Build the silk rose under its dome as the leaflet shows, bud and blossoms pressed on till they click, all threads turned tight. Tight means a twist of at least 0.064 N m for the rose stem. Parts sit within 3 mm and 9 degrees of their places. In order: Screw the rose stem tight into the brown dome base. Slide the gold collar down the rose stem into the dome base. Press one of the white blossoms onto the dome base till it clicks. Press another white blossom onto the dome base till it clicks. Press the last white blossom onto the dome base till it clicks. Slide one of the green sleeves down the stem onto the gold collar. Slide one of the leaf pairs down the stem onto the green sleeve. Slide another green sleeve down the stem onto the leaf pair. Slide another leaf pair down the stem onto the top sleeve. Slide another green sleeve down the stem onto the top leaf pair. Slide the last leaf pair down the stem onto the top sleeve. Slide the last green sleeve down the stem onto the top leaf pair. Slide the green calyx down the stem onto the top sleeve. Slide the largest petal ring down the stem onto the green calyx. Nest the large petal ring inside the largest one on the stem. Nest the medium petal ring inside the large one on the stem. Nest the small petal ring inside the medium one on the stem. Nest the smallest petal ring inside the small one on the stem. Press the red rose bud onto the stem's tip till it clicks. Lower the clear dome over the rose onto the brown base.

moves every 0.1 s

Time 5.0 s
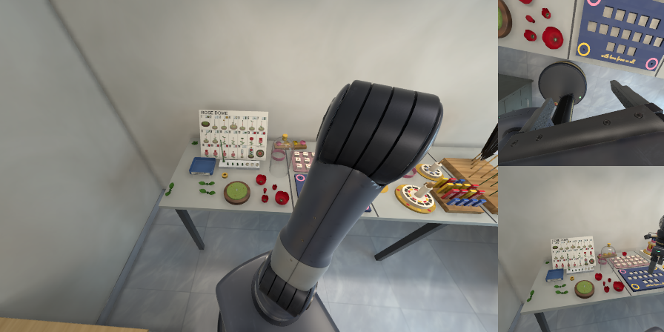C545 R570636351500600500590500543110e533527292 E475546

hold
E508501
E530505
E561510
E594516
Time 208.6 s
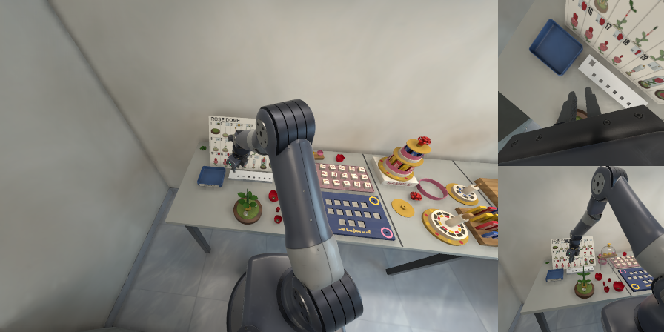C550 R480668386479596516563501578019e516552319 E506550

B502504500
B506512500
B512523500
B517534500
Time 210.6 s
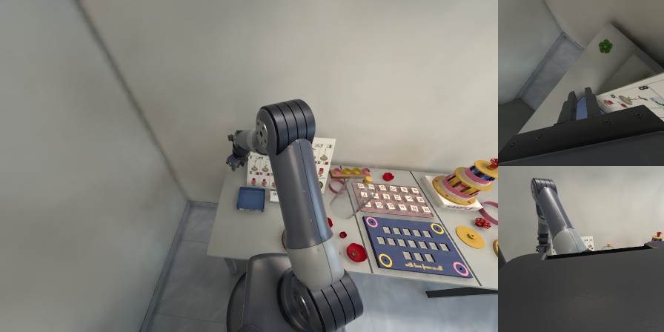C550 R480668386479596516563501578019e516552319 E506550

R487510515501512500500
R484514520501515500500
R484515523501517500500
R484516525501518500500
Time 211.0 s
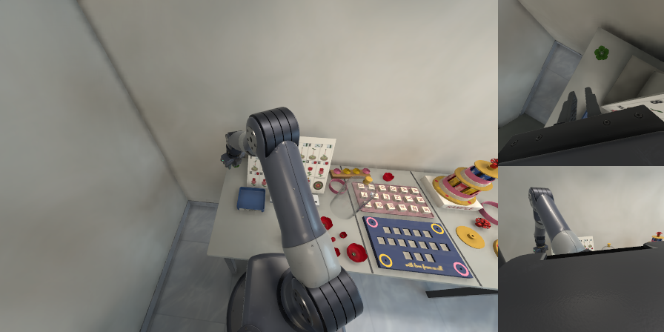C550 R473674394483596521578500562019e510560324 E506550

R487517525501517501500
R490518526501517501500
R494518528501518500500
R499517528501518500500
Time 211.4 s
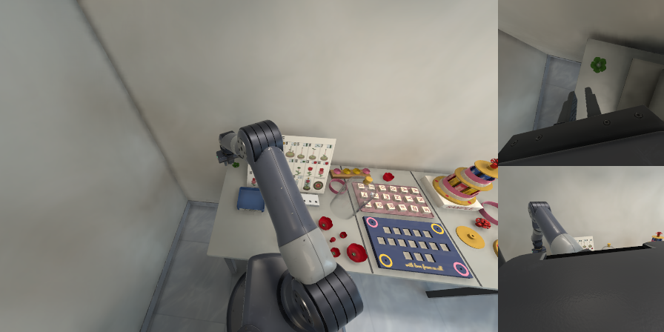C550 R468682406489596525592500540019e505573331 E506550

R503518529501519501500
R508518529501518501500
R511516528501517500500
R512516527501517500500
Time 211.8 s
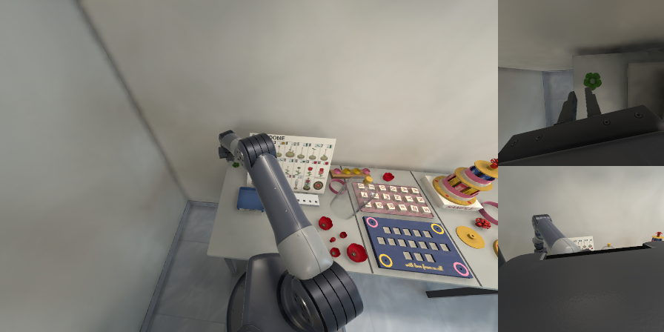C550 R470690419496596528599500513019e504589337 E506550

R513515525501516500500
R512512520501513500500
R509507514501509500500
R505503507501505500500
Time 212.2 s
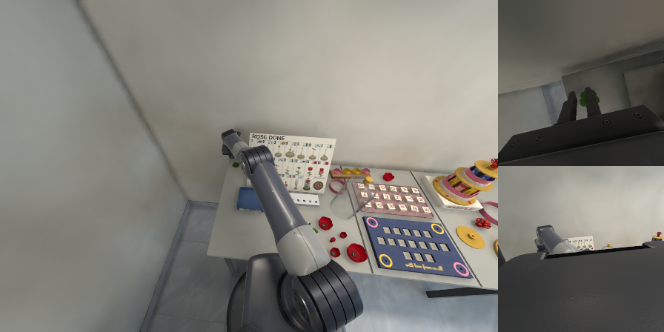C550 R475696428502596529600500493019e505604341 E506550

hold
hold
hold
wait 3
R502505491
